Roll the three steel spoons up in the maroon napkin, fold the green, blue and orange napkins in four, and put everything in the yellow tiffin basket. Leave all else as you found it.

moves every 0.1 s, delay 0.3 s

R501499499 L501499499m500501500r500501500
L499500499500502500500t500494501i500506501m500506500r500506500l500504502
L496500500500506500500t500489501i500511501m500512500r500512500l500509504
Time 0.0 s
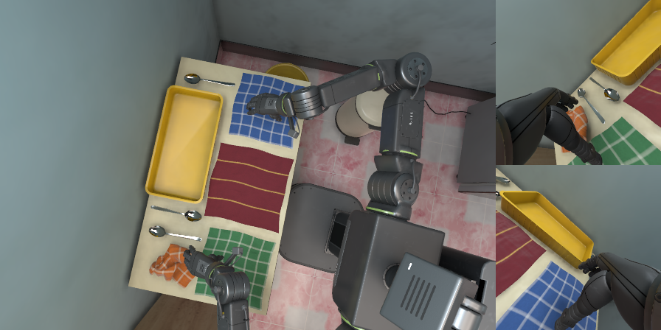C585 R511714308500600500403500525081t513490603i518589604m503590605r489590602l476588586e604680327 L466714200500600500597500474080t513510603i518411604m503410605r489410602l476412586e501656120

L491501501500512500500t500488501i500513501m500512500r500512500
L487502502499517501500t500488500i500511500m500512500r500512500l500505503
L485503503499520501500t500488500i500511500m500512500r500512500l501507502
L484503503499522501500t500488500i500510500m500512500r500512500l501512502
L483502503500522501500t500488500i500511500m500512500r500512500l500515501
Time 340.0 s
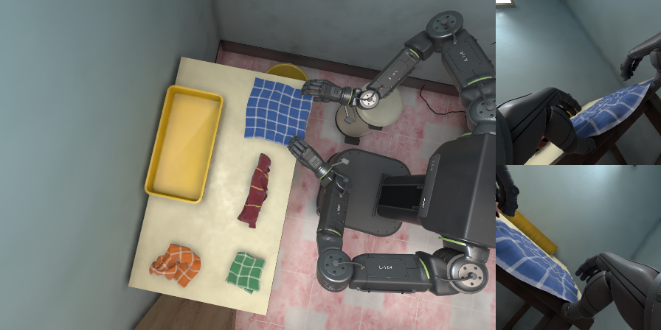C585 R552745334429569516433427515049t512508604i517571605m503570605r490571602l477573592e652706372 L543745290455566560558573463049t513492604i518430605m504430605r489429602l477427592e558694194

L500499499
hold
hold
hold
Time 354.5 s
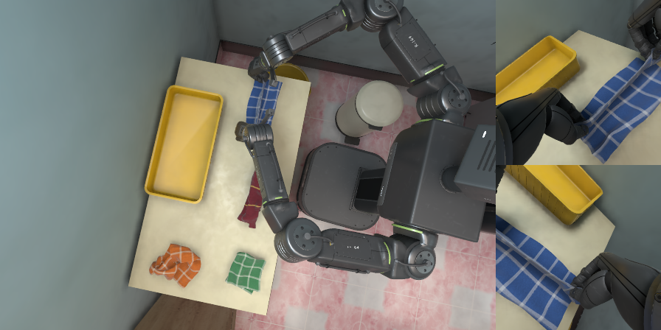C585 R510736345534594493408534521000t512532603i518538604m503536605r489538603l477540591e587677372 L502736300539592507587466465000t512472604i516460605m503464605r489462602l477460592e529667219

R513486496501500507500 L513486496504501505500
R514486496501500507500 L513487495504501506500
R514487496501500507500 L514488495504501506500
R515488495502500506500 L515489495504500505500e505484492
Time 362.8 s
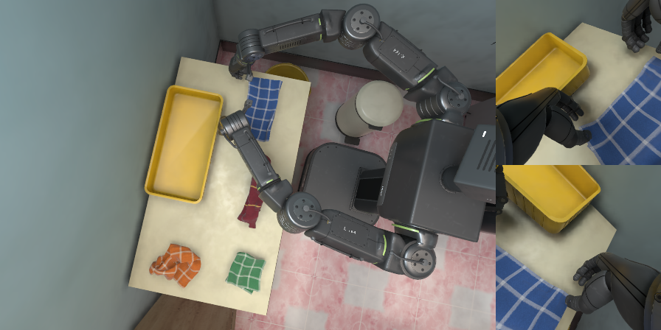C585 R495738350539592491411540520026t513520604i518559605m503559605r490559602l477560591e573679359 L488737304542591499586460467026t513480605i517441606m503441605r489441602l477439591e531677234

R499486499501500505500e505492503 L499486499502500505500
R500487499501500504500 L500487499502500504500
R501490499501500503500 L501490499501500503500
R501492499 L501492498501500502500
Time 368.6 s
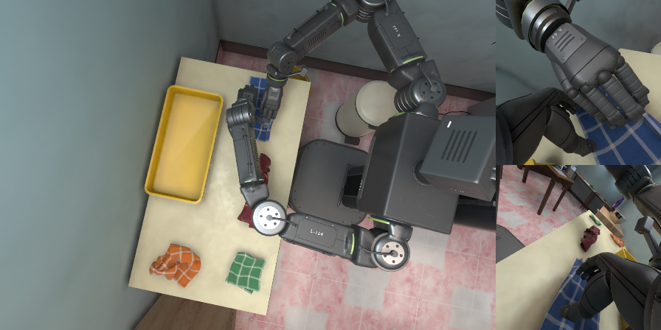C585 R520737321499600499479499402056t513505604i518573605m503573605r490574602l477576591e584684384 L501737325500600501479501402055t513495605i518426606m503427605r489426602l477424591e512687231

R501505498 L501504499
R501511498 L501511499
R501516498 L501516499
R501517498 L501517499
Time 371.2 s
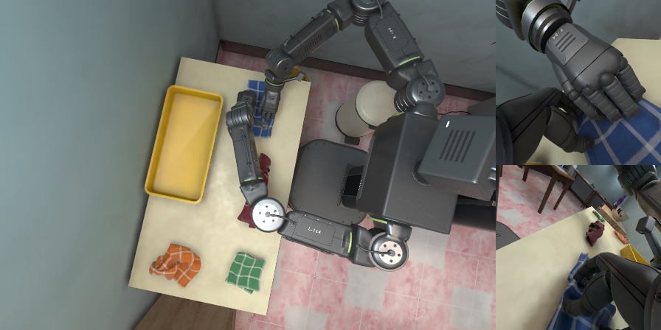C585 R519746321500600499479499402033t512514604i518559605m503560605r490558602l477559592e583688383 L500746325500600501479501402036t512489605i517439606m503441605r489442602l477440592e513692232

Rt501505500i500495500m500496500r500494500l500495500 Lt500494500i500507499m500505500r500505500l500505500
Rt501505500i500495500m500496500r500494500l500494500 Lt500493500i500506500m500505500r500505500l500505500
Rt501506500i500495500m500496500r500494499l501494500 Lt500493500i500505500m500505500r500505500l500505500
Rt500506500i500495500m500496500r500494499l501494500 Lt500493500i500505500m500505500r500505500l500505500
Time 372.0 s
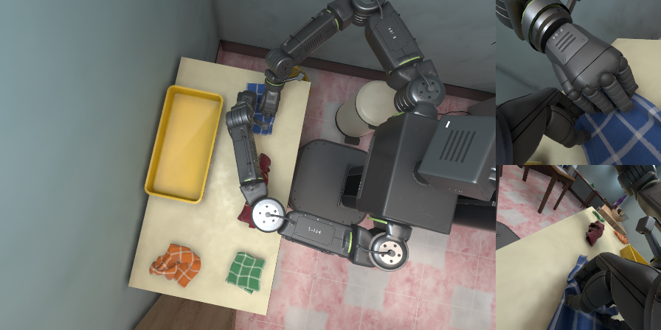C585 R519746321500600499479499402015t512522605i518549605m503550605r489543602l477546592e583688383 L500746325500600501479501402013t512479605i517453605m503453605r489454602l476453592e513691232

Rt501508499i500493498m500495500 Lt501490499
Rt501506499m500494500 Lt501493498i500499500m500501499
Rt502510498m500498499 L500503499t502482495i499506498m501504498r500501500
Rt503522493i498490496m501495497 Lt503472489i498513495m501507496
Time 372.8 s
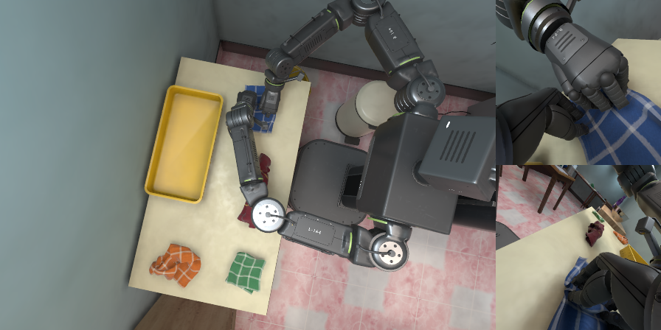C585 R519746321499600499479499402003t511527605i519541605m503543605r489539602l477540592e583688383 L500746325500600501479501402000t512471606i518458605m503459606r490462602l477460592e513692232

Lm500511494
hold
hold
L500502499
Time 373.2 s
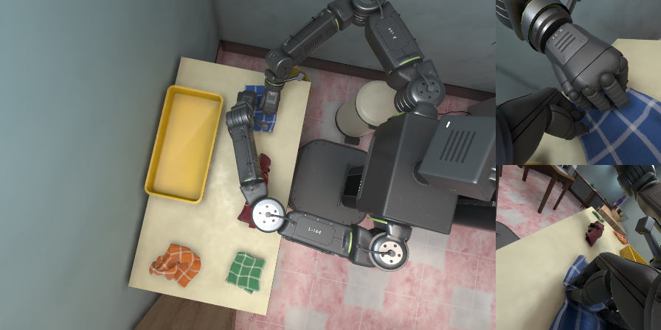C585 R519746321499600499479499402000t510529605i518541605m504542605r489540603l477540592e583688383 L500746325500600501479501402000t513471606i518459605m504460606r490462602l477460592e513692232

R501499500 L500499499
R501495500 L500495499
R502489501501500499500m500491496 L501490500
R502484502502500500500 L501484501
R503481503503500500500t507533484 L502480503
R502480504503500500500 L503480504502500500500
R503481505503500499500 L503480505
R502481505503500499500 L503481506503500499500e501491502
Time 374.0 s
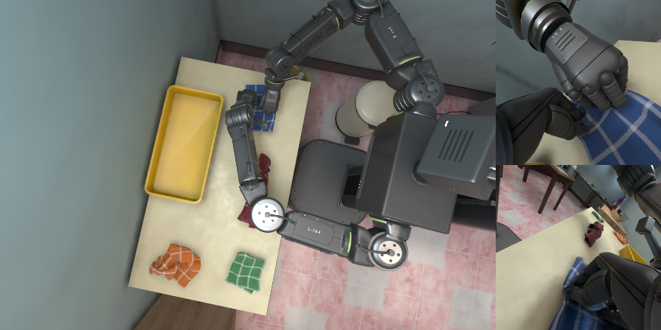C585 R519743321500600500479500402000t509529605i518540605m502542605r489540603l477540592e583687383 L500743325500600501479501402000t513470606i518459605m504459606r490462602l477460592e513690231

R503481506503500499500 L502481506503500499500
R503481506504500499500 L503482507504500499500
R503482507504500499500 L503483507504500499500
R503483508504500499500 L503482508504500500500
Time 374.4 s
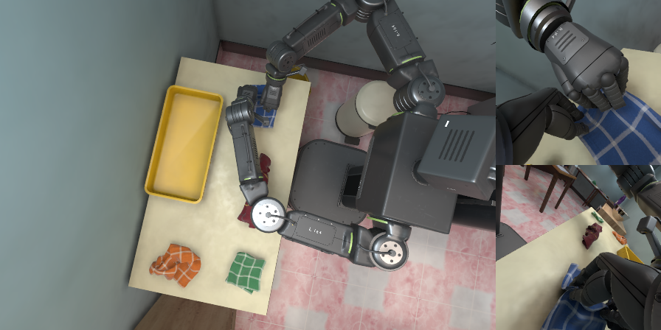C585 R520738323500600503479502402000t510530605i518540605m501542605r489540603l477540592e584684384 L501738327500600502479502402000t513470606i518459605m504459606r490462602l477460592e513688232

R503483509503500499500 L503483509504500500500
R504483510503500499500 L504483509504500500500
R504483510504500499500 L504483510504500499500t504465483
R504484510 L504483510
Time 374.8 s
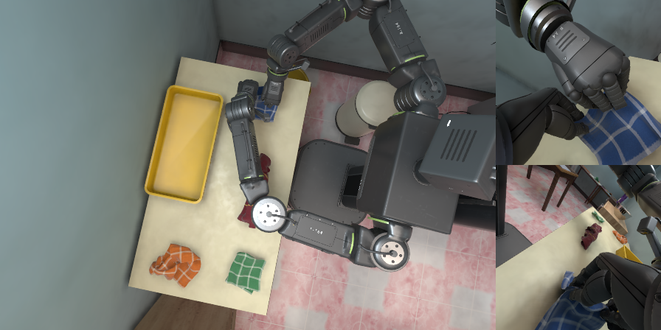C585 R521731326501600507479507402000t510530605i518540605m501542605r489540603l477540592e585681384 L501731330502600507479507402000t513470606i518459605m504459606r490462602l477460592e513685233

R504484510504500499500 L504484510503500499500
R504485511504500499500 L504485511504500499500
R504486512504500499500 L505486512504500499500
R504487513504500499500 L505487513504500500500
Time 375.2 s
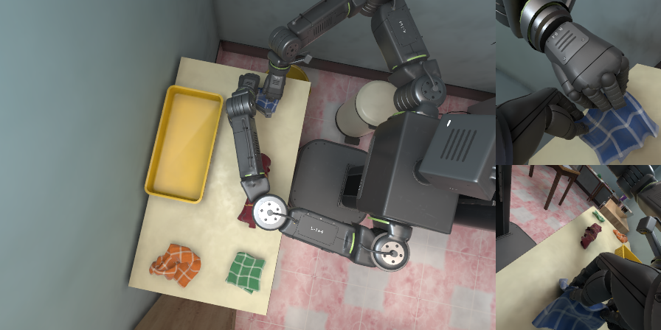C585 R522726330502599511480511403000t510530605i518540605m501542606r489540603l477540592e587679385 L502726334502599511479511403000t513470606i519459605m504459606r490462602l477460592e513684235

R505488514504500499500 L504488513504500500500
R505488514504500499500 L505488514504500500500
R505489513504500499500e504491500 L505489513504500499500
R504491511504500500500e504491500 L504491511504499499500e504498510
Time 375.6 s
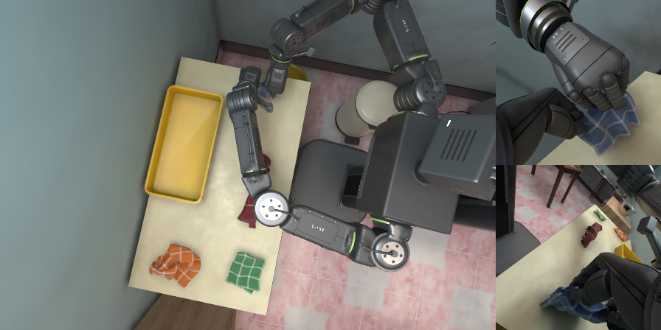C585 R523722334503599514480515403000t510530605i518540605m501542606r489540603l477540592e588677385 L503722338503599514480515403000t513470606i519458605m504459606r490462602l477460592e514683238

R503493509e505489500 L504493508
R503494506502500500500 L502494506502500500500
R502496503
L501498501501500500500
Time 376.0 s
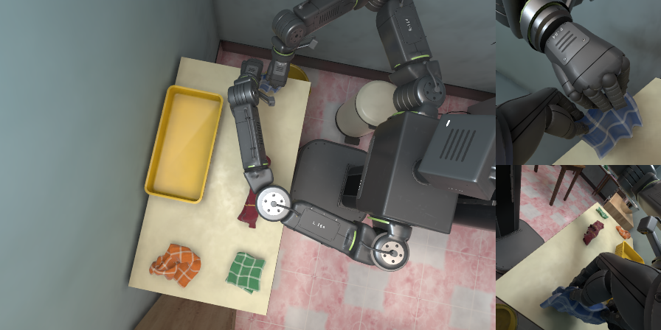C585 R524718339504598519480519404000t510530605i518540605m501542606r489540603l477540592e590675386 L505718343504598519480519404000t513470606i519458605m504459606r490462602l477460592e515683241

Li497518491
hold
hold
hold
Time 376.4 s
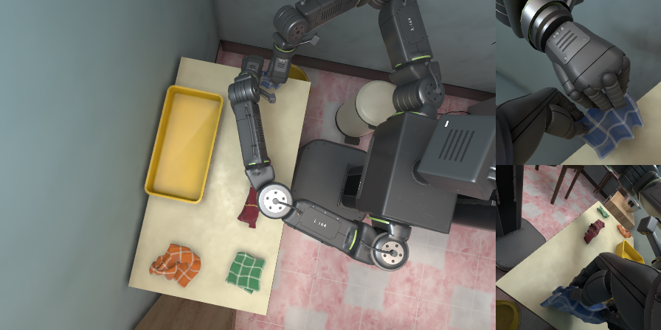C585 R525717341504598520480521404000t510530605i518540605m501542606r489540603l477540592e592673386 L505717345504598520480521404000t513470606i519458605m504459606r490462602l477460592e516682243

hold
hold
hold
hold
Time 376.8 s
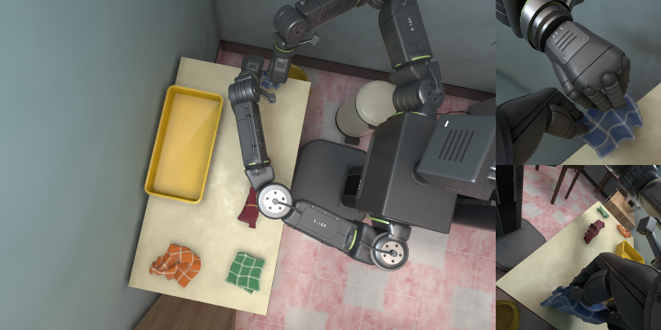C585 R524717341504598520480521404000t510530605i518540605m501542606r489540603l477540592e591673386 L505717345504598521480521404000t512470606i518458605m504459606r490462602l477460592e516682242

R500502498501500500500 L501502497
R500506496 L500506495501500500500
R499511493502500500500 L499511492502500500500
R499515491503500499500 L498514490503500499500
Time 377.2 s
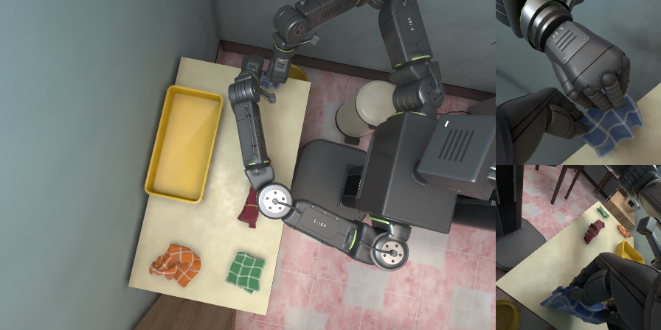C585 R524717341504598520480521404000t510530605i518540605m501542606r489540603l477540592e591673386 L505717345504598521480521404000t512470606i518458605m504459606r490462602l477460592e516682242

R498516489504500499500 L498515489504500499500
R498516487504500499500 L498516487504500499500
R497515486505500499500 L497515486504500499500
R497514484505500499500 L497515484505500499500
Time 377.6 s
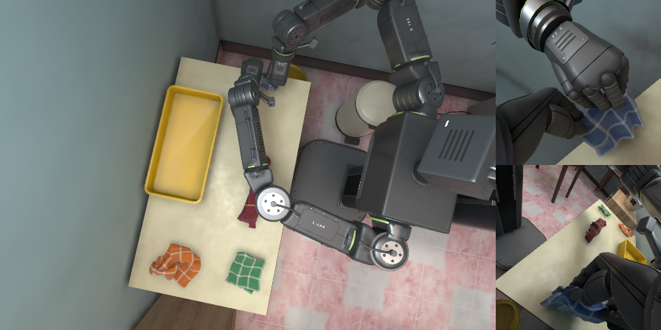C585 R524720339504597522480522405000t510530605i518540605m501542606r489540603l477540592e590673385 L505720343504597522480522405000t512470606i518458605m504459606r490462602l477460592e515684240

R497514483505500499500 L497514484505500499500
R497513483505500499500 L497514483506500499500
R497513483505500499500e483496492 L497513483505500499500
R497512483506500499500e482495491 L497512483505500499500
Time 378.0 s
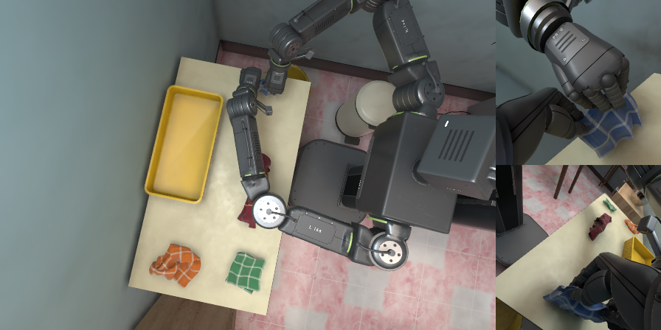C585 R523725335506596527480528406000t510530605i518540605m501542606r489540603l477540592e586674384 L504725340506596527480527406000t512470606i518458605m504459606r490462602l477460592e513690234

R497512483506500500500 L496512482505500499500
R497512483505500500500 L496511482505500499500
R496512482505500499500 L497512482505500499500
R496512483505500499500 L496512483505500499500e501515482
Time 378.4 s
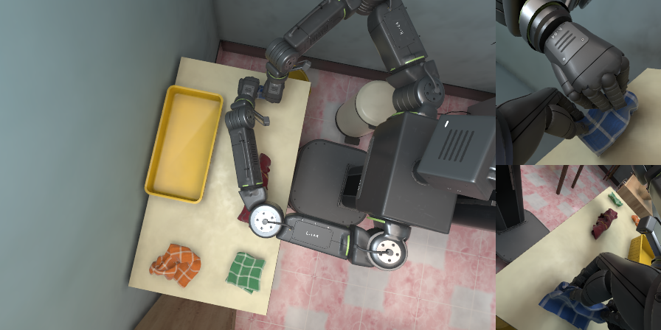C585 R522730330507594532481533408000t510530605i518540605m501542606r489540603l477540592e580673381 L503730335506594532481533408000t512470606i518458605m504459606r490462602l477460592e512695228

R496512482505500499500 L496512483505500499500
R496511482505500499500 L496512482505500499500
R497511482505500499500 L497512482505500499500
R497512482505500499500 L497512482505501499500
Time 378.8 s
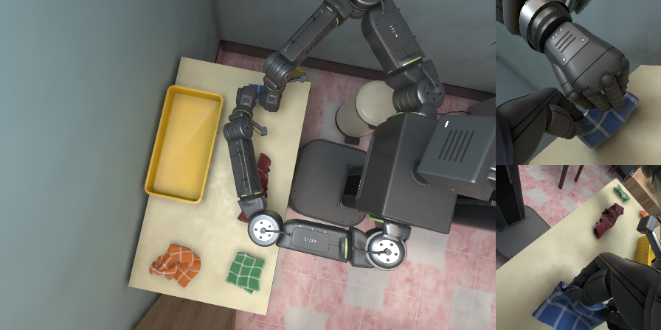C585 R520734325508592538481539410000t510530605i518540605m501542606r489540603l477540592e574673378 L501734329507592538481538410000t512470606i518458605m504459606r490462602l477460592e512700221

R497512483505500500500 L496512483505500499500
R497512483504500500500 L496511483505500499500
R497510484504500500500 L497511484504500499500
R497509486503500499500 L498509486504500499500
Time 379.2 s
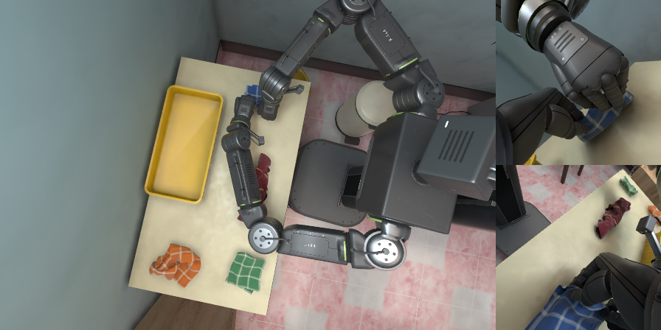C585 R519738320509590543482544412000t510530605i518540605m501542606r489540603l477540592e568673374 L500738324509590543482544412000t512470606i518458605m504459606r490462602l477460592e513706215

R498507489503500499500 L498507489
R499506492 L499505492502500500500
R500503495 L499503495
L500501497501500500500
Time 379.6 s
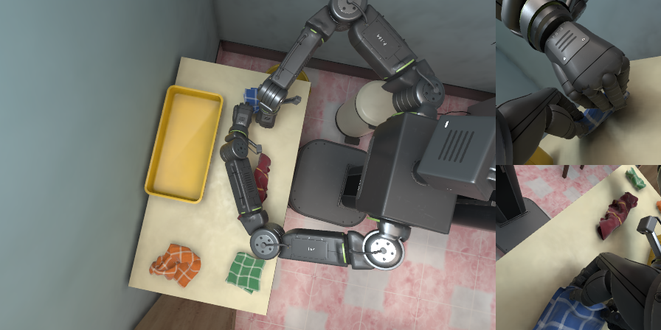C585 R518741315510588547482548414000t510530605i518540605m501542606r489540603l477540592e562674369 L498741319510588547482548414000t512470606i518458605m504459606r490462602l477460592e515711210

hold
hold
hold
R501499500t506530486i498486493m503493496r500500499l499502500 L501499500t504470485i498515493m500509495r499498500l499498500
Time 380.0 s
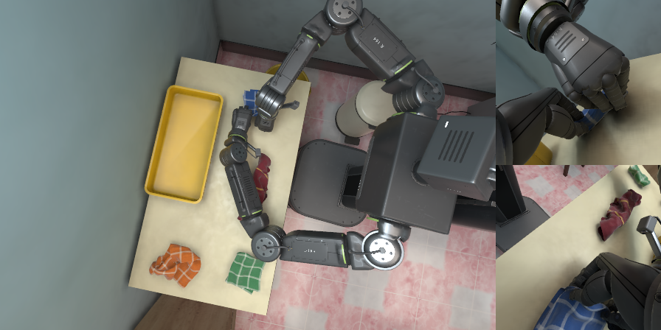C585 R517743313510587549482550415000t510530605i518540605m501542606r489540603l477540592e560675367 L498743317510587549482550415000t512470606i518458605m504459606r490462602l477460592e516713208

R501498501t504515494i500501500m502502498r500507500l497509501 L502498501t502485493i500500499m499498498r499493500l499494501
R501497501t503496499i500513501m500511500r499515500l499518501 L502497501t500504498i500488500m499486499r499482501l499482501
R502497502t503488500i499514500m500513500r500515500l501519500 L502496502t500512499i499484500m499484499r499482500l500481500
R502496502t502484501i499517499m501514500r501510499 L502496502t500516501i499484499m500485500r501489500l500485499
R502496502t500490501i500510500m501508500r501507499l501505499 L502496502t500510501i500491500m500492500r501493499l501493499
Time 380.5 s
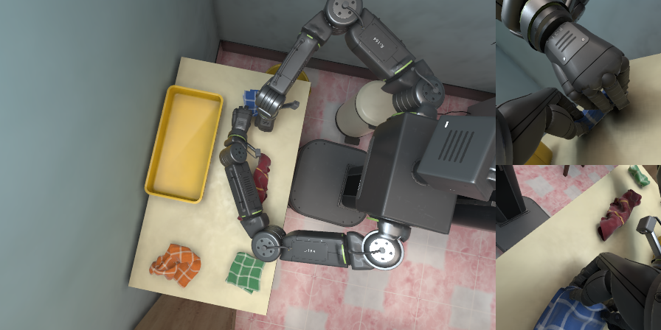C585 R517743313510587549482550415000t510531605i518542605m503544605r489542603l476543592e560675367 L498743317510587549482550415000t513469605i518457606m504458606r489460602l477458592e516713208

R501496502t500497500l501502499 L501497502i500497500
R501497502r500503500 L501497502
R501497501i500499500 L501497501i500501500
R501498501 L501497501t500499500
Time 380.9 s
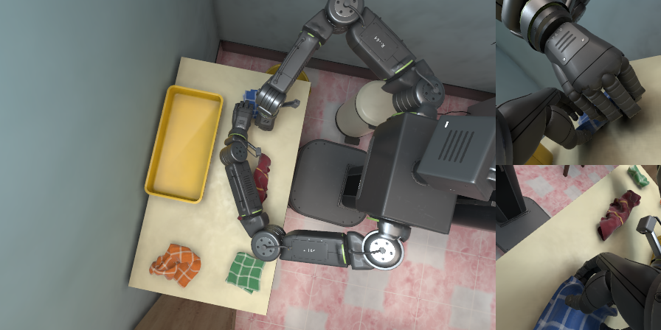C585 R517742314510587549482550415028t513519605i517559605m504559605r489557602l476561592e561674368 L498742318510587549482550415028t513481604i517440605m503440605r489443602l476439592e516713209

hold
R501499500
hold
hold
